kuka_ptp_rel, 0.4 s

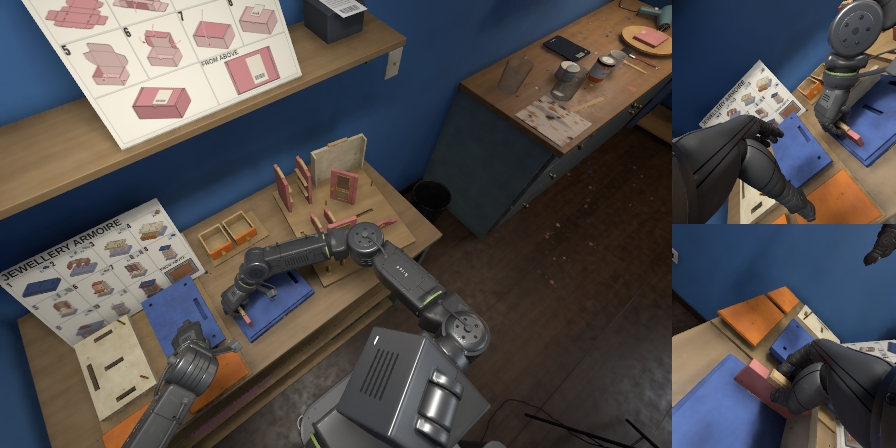R joints 83 5 -97 70 107 -48 -36, 505 145 87, 0 1 -100, -4 100 1, 6, tips 12 28 104, 21 47 105, 3 47 105, -8 36 47, -18 35 43. L joints 128 75 -114 138 73 -75 66, 423 245 246, 0 0 -100, -100 0 0, 81, tips 13 10 103, 18 -89 104, 3 -90 105, -11 -90 102, -24 -88 86. Torso joints 732. Base. Camera 115 125 1069, 40 -34 -85, -60 -80 4

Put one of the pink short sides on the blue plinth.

R: PTP_REL {A1 -0.07, A2 -0.08, A3 -0.04, A4 -0.04, A5 -0.08, A6 0.08, A7 0.03}
R: GRIP(11.2)
R: SET_thumb({thumb_x -3.6, thumb_y -21.6, thumb_z 7.9})
R: SET_index({index_x 4.1, index_y 12.7, index_z 4.4})
R: SET_middle({middle_x 0.4, middle_y 12.5, middle_z 5.4})
R: SET_ring({ring_x 0.1, ring_y -1.1, ring_z 0.2})
L: PTP_REL {A1 0.04, A2 0.06, A3 0.02, A4 0.09, A5 0.02, A6 -0.05, A7 0.02}
